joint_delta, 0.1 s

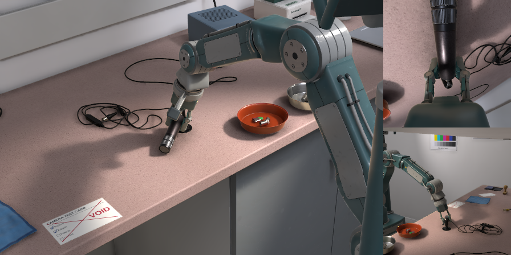R joints -1 28 89 10 44 45, 628 31 994, 33 12 -94, 71 62 33, 24. Camera -475 750 1747, 71 -49 -50, -59 -81 -4

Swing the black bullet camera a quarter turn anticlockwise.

R510507502530516381491
